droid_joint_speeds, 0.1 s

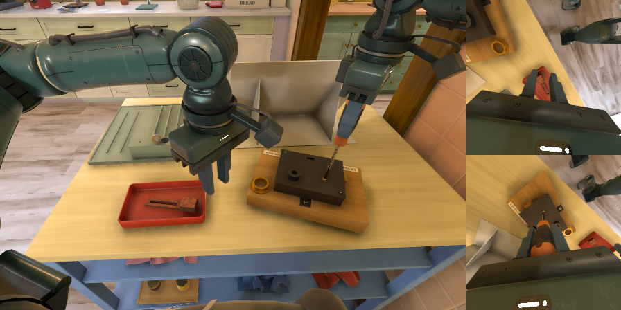R joints 114 18 -102 78 -66 91 -14, 501 -58 225, 0 1 -100, -95 32 0, 33. L joints 97 44 -80 127 102 -98 -31, 337 140 172, 1 0 -100, -91 41 -1, 25. Torso joints 365. Base. Head 19 42. Camera 107 28 460, 70 25 -67, 33 -94 0

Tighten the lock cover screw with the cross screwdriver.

[0.17, -0.06, -0.22, -0.01, 0.20, -0.12, 1.98, 1.00, 0.01, 0.01, 0.01, 0.00, 0.01, -0.01, 0.00, 0.78, -0.004, 0.000, 0.000, 0.00, 0.00, 0.00]
